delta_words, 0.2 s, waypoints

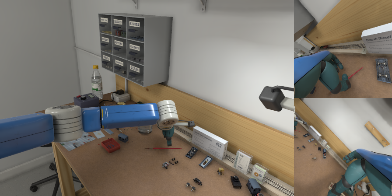R 266 238 238, 0 100 0, 72 0 69, 96, tips 15 -12 123, 21 106 124, 4 106 125. L 101 525 729, 9 100 1, 4 0 -100, 10, tips 17 -29 106, 18 -64 108, 6 -44 74. Base. Camera 557, 1 41 91, 100 -2 0

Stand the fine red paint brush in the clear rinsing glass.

R right 0 tipaway 0 L down 3 away 1 tipaway 0 open 1t500500500i499499499m500500500 B500500500
